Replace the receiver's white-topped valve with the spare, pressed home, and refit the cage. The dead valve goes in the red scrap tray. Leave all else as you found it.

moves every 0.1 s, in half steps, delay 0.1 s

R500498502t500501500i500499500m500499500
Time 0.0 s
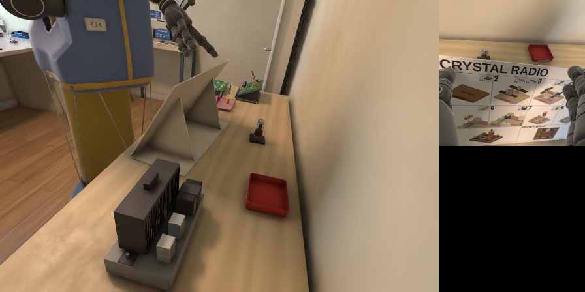C532 R490536460568559455457482411152t500408677i515590678m485590678e417394443

R498486494t500509500i500491500m500491500
R493464479t500512500i500488500m500488500
R489452455502506500500t500511499i500489499m500489499
R487450427506518502500t500508499i500490499m500490499
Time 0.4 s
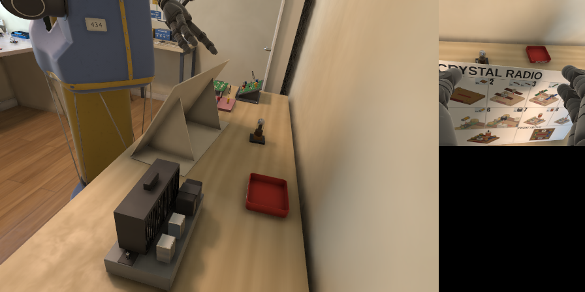C532 R489531456567559455457482412139t500418677i515580679m485580679e412393439

R491462407508528503500t500507500i500489500m500489500e435494425
R491480399508534503500t500506500i500488500m500488500e454500437
R493492397508536505500t500506500i500488500m500488500e468510442
R493494397510536505500t500507500i500488500m500488500e470514442
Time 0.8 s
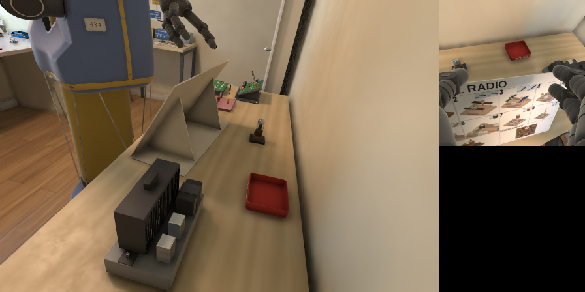C532 R486525435556563446440486421116t500427677i515566678m485566678e399391423

R493496395510536503500t500508500i500495500m500495500e466498470
R491496395510536503500t500508500i500495500m500495500e469492492
R493498397508536505500t500509500i500496500m500496500e480504476
R493502395510536505500t500506500i500499500m500499500e489520457
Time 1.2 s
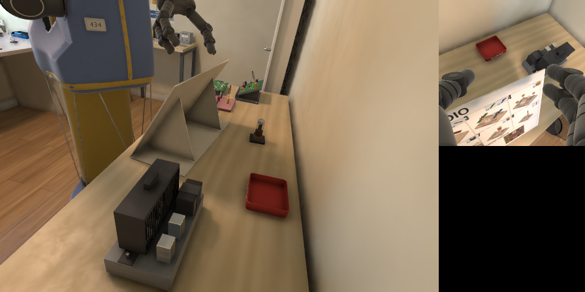C532 R484525412539569439422490439099t500436677i515558678m485558678e391391415

R494508393510536503500t500507500i500491500m500491500
R494510393510536501500t500501500i500498500m500498500
R493514395508538499500t500502500
R493518399508536497500t500509500i500495500m500495500e505534452
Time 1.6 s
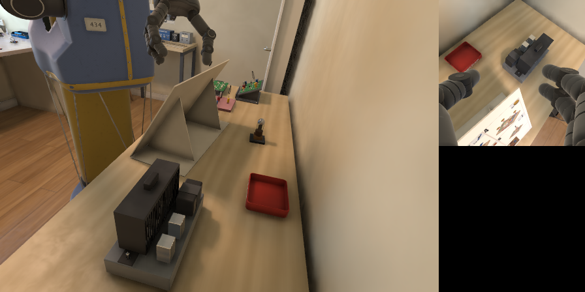C532 R482527388520575437408492461087t500442677i515552678m485552678e388396404

R493520399508536497500t500502500i500502500m500502500e504536450
R493524399508536497500i500502500m500502500e506540448
R493528399508536495500e508544448
R493530399508534495500
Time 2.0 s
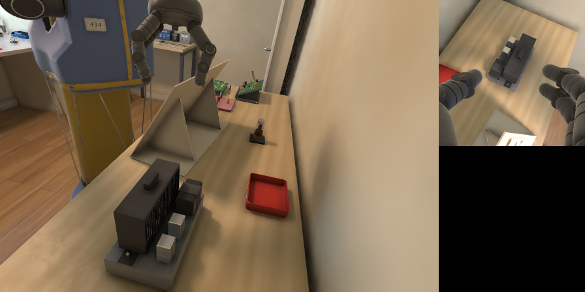C532 R480533365505579439401496487086t500445677i515553678m485553678e389404394

R495532401508534497500
R495534403508536497500
R496544416506532496500
R495556435506524496500e523552462
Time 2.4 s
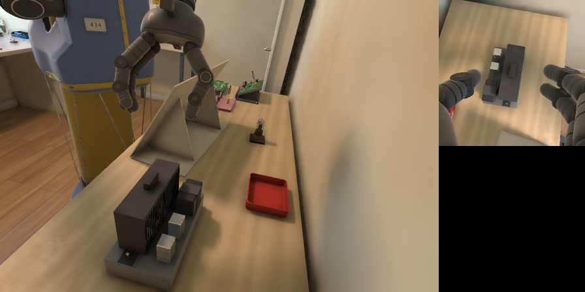C532 R478541344492584446401499514087t500444677i515554678m485554678e391414383

R497562462502514498500
R497560480
R498552494
R500538500
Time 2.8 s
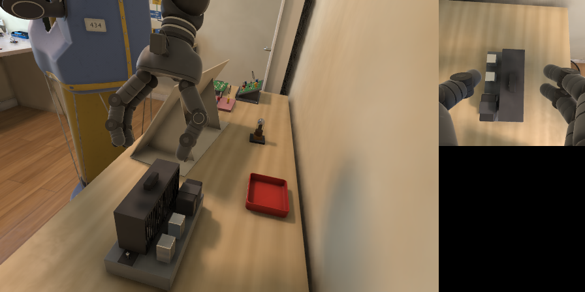C532 R477555335488585449403499523087t500444677i515554678m485554678e395423376

R500520504
R502506504
hold
hold
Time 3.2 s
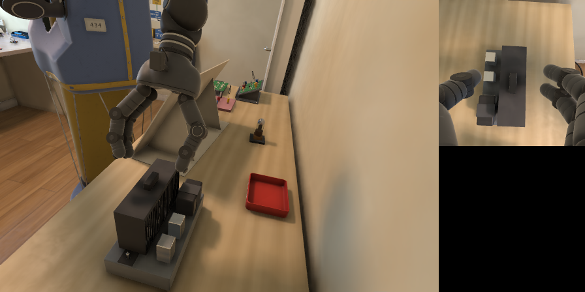C532 R477559335488585448403500522087t500444677i515554678m485554678e397427374

hold
hold
R500496504
R500494506
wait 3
R498518504t500508500i500492500m500492500
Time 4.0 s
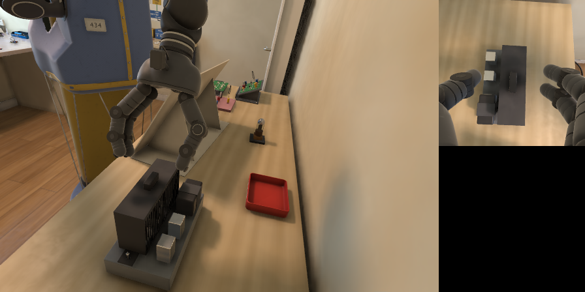C532 R477559335488585448403500522087t500444677i515554678m485554678e397426374

R496538506t500512500i500488500m500488500
R494558504t500512500i500488500m500488500
R496564504t500512500i500488500m500488500e518538479
R498562504t500512500i500488500m500488500e519536483
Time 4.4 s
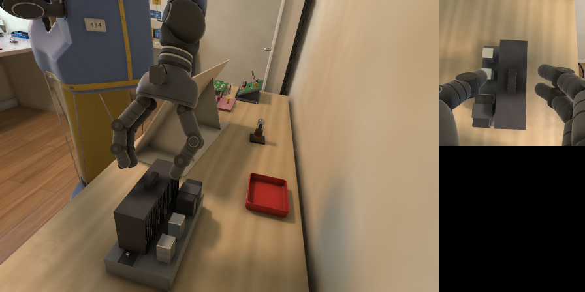C532 R477566336488585448403500522067t500455677i515544678m485544678e399431372

R500548504t500502500i500498500m500498500e517532485
R500536504t500509498i500493499m500493499e511528487
R500522502t500516495i500489497m500489497e507520488
R500510502502500500500t500521494i500484496m500484496e503514492
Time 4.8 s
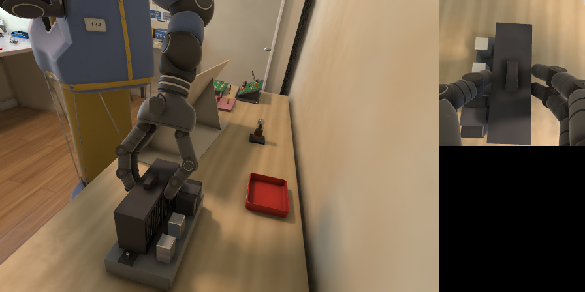C532 R476578336488585448403500522052t500462677i515537678m485537678e402437370

Rt500519495
R498502502500500500500t500519495i500485497m500484497
hold
hold
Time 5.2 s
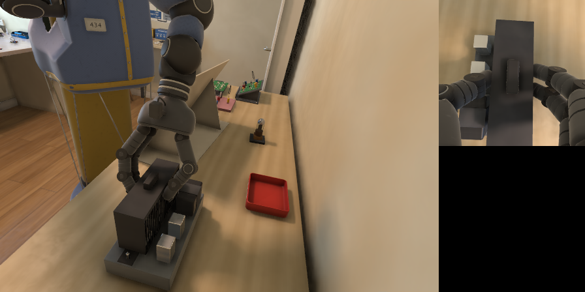C532 R476579336488585449403500522048t500464676i515535677m485535678e403438369

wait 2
R500482502
R500460502
R500426502
R498402504e469450520
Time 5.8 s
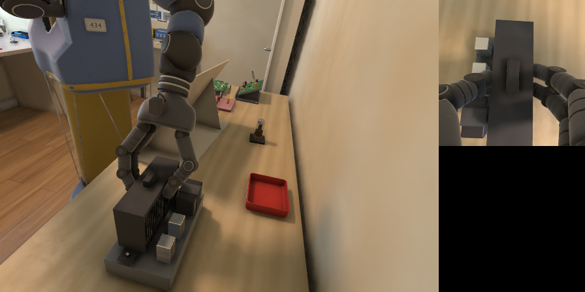C532 R476576336488585449403500522048t500464676i515535678m485535678e401436370

R496396506e466448522
R490408505e467456518
R468436502e456468505
R442464502500500500500e442476492
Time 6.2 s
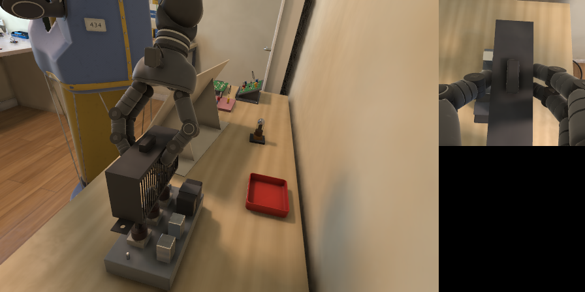C532 R475556336488585449402500522048t500464676i515535678m485535678e393424374

R416492502e429486481
R402512503e426496475
R407540505
R425560505
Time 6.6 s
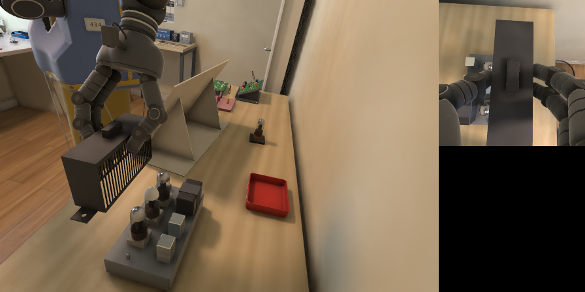C532 R459554336489585449402500522048t500464676i515535678m485535678e378420372

R452584503500502500500
R474596502e519554463
R486594503e525564460
R490580505e512582449
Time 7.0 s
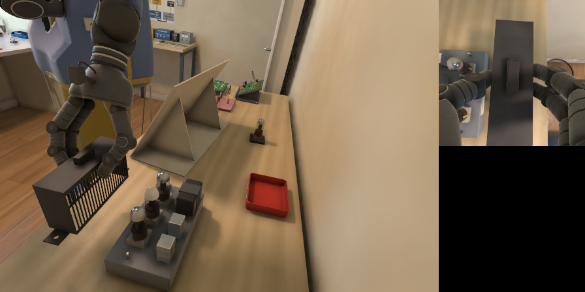C532 R447571336489585449403501523048t500464676i515535678m485535678e375428364

R492564503e505576454
R494552502
R500536504
R502524506
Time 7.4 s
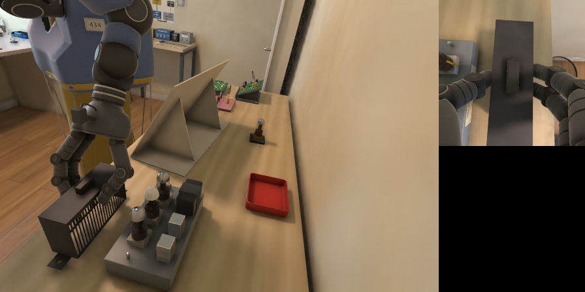C532 R445587336489585449403501523048t500464676i515535678m485535678e378441356

R502510504
hold
hold
hold
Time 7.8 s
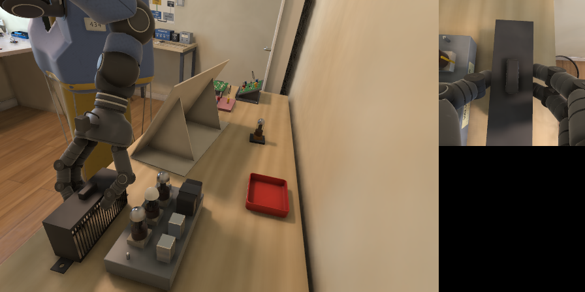C532 R445590337489585448403501523048t500464676i515535678m485535678e379444355

R498506502t500510498i500492499m500492499
R498508502t500501500i500500501m500500501
R498506502t500499500i500502500m500501500
R498498502t500498500i500503500m500503500
R500472502t500497500i500503500m500503500
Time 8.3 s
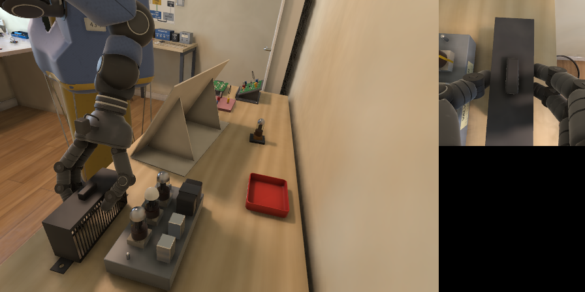C532 R445591336489585449403501523052t500462676i515537678m485537678e379444355

R502448504t500492500i500507500m500508500
R510430505m500506500
R522426504i500505500e492462522
R550438500
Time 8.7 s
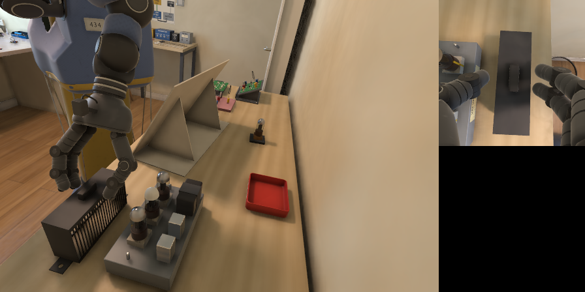C532 R447580336489585449403501523065t500455676i515543678m485543678e376439357

R576458499m500501500
R592474501500498502500
R592484501
R580490502e567510521
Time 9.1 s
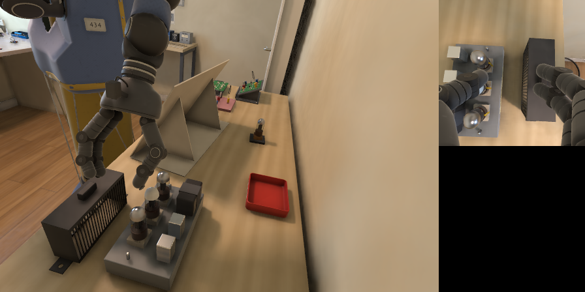C532 R463572336488585449402500522067t500454676i515544678m485544678e385435362

R564494501
R546494501
R530496502
R514496503
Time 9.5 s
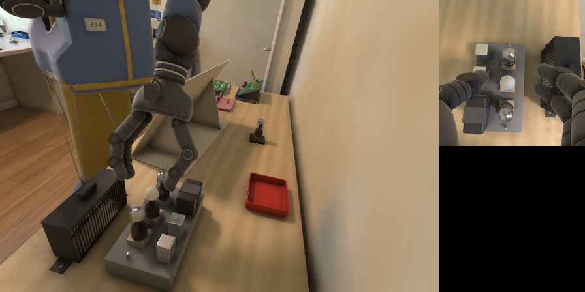C532 R476571335488585449402500522067t500454676i515544678m485544678e396437366

R504498502
hold
hold
R502516504498500500500t500504500i500496500m500496500
R502534504t500505501i500495500m500495500
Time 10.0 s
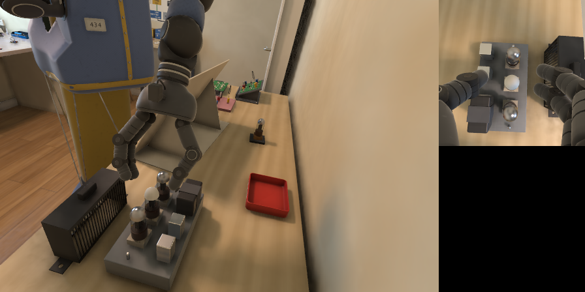C532 R477572335489585449402500522067t500454676i515544678m485544678e397437367

R502544504t500505500i500495500m500495500
R500540504t500505500i500495500m500495500
R498534504t500505500i500495500m500495500
R500522504t500505500i500495500m500495500
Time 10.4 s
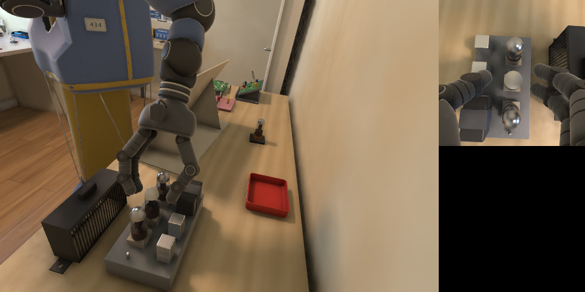C532 R477581336489585448402500522055t500460676i515538678m485538678e401442365

R502508504t500505500i500495500m500494500
Rt500505500i500495500m500494500
R500498502t500505500i500495500m500494500
Rt500505500i500495500m500494500
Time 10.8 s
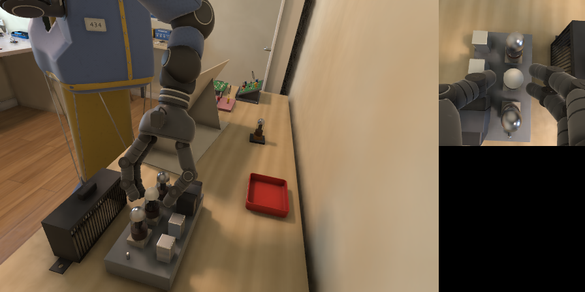C532 R477583336489585448402500522043t500467677i515532678m485532678e402445364

Rt500505500i500495500m500494500
Rt500505500i500495500m500494500
Rt500505500i500495500m500494500
Rt500505500i500495500m500494500
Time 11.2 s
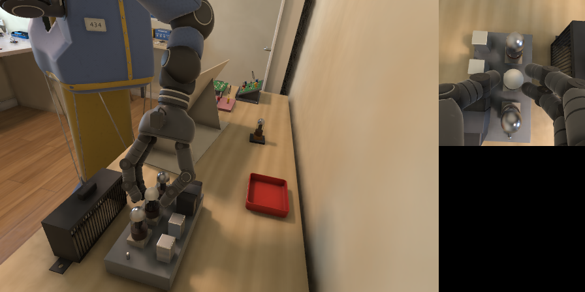C532 R477584336489585448402500522030t500473676i515526678m485525678e402445364

Rt500505500i500495500m500494500
Rt500505500i500495500m500499499
Rt500505500i500495500m500500499
Rt500499500i500495500
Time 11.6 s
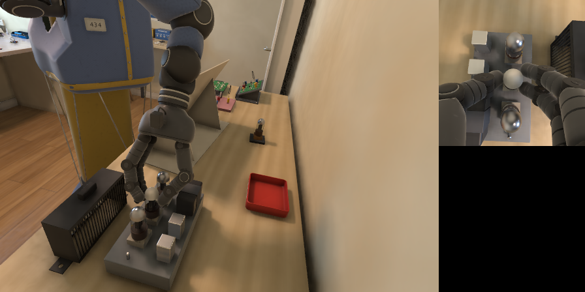C532 R477584336489585448402500522021t500478677i515521678m485522679e402445364

Ri500495500
Rt500507497i500495498m500494498
Rt500521492i500487495m500485495
Rt500528488i500483492m500481493
R500494504i500483492
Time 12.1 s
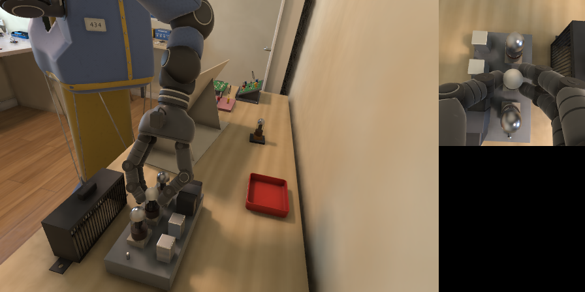C532 R477584336489585448402500522018t500479676i515517678m485521678e402445364

R500488504i500482492m500480493
R500478504t500528486i500479490m500478491
R500470504t500531484i500476489m500475490e499486508
R500464504t500533483i500474488m500473489
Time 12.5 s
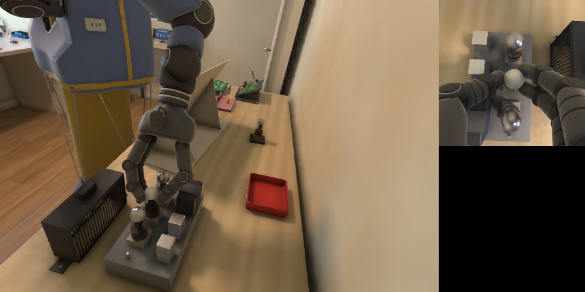C532 R477583336489585448402500522016t500481676i515518678m485521678e401444364

R500466504t500532483
R500470502
R500480500500500502500
hold
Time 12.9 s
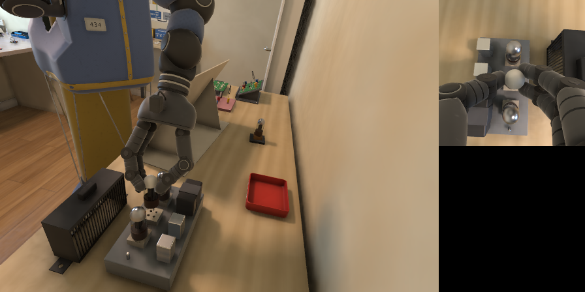C532 R477576336489585448402501522015t500482676i515518678m485521678e399440366

hold
hold
R504474506
R511452509500498500500
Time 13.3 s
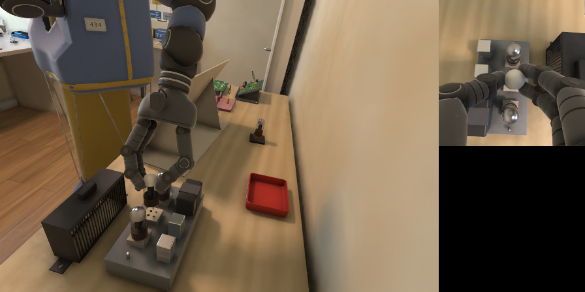C532 R477575336488585448402500522015t500482676i515518678m485521678e400439366

R533454520500490500500
R556474534498482500500
R579490544498478500500e546500527
R591498549500474500500e554506528
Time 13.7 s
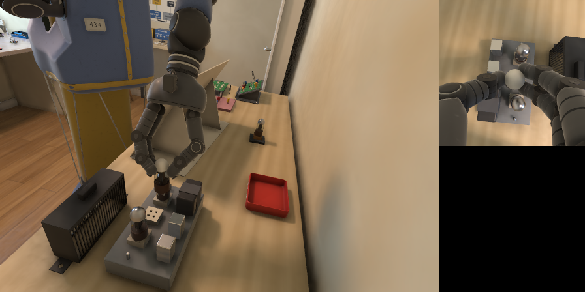C532 R484568339492585447401500515015t500482676i515518678m485521678e401435370

R595504551500472500500e552512526
R595506551500472498500e552516524
R593510551500472498500e552520524
R593514551500472500500
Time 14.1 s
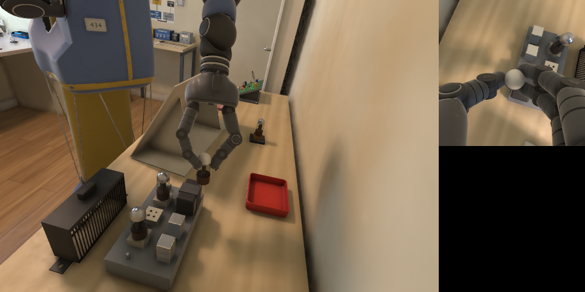C532 R504569349502585447400500495015t500482676i515518678m485521678e413437377

R593518549500472500500
R593522549500472498500e544556497
R591526549500472498500e541562491
R587530544500474498500
